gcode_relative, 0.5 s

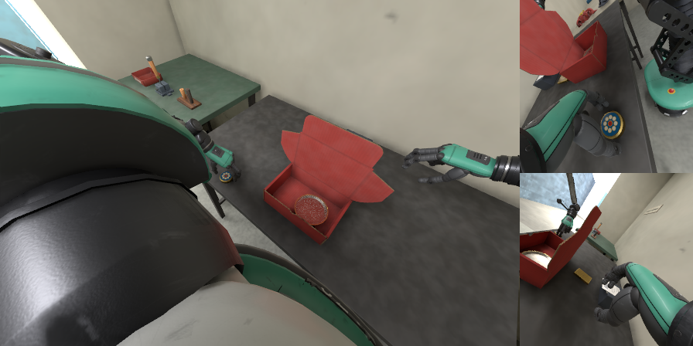R 593 -74 186, 0 42 -91, 2 91 42, 47, tips 15 16 124, 24 77 125, 6 78 125, -10 40 67, -21 39 60. L 271 445 25, 0 1 -100, -39 92 1, 76, tips 15 -1 124, 24 -92 125, 6 -92 125, -10 -40 66, -21 -39 59. Base. Head 43 53. Camera 68 51 603, 42 41 -81, 68 -74 -2

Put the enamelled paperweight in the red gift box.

T1 G91 G1 X0.0 Y0.0 Z0.0 A0.0 B0.0 C0.0 S47.4
T2 G91 G1 X0.0 Y0.3 Z-7.1 A0.0 B0.0 C0.0 S59.2
T2 M100 (thumb) -0.1 -10.0 0.0
T2 M100 (index) 0.1 9.9 0.1
T2 M100 (middle) 0.0 10.4 0.0
